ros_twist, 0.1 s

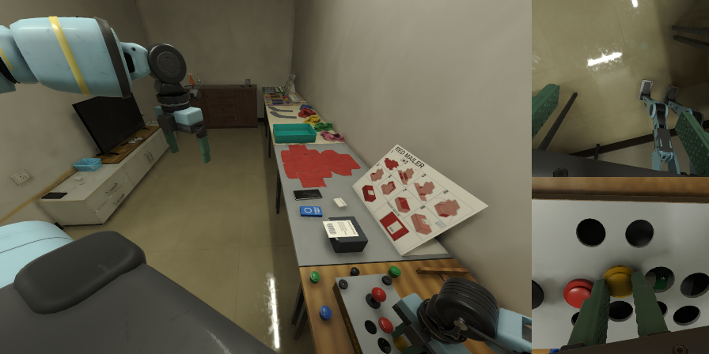R 376 -207 72, -7 7 -99, -70 -72 0, 22. L 419 425 413, 0 0 -100, 0 -100 0, 110. Base. Camera 127 40 649, 72 37 -59, 45 -89 0

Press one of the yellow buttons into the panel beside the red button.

right_twist: {linear: {x: -0.002, y: 0.001, z: -0.059}, angular: {x: 0.00, y: 0.00, z: 0.00}}
right_gripper: {position: 0.012}
left_twist: {linear: {x: 0.000, y: 0.000, z: 0.000}, angular: {x: 0.00, y: 0.00, z: 0.00}}
left_gripper: {position: 0.110}
cmd_vel: {linear: {x: -0.002, y: -0.001}, angular: {z: -0.01}}
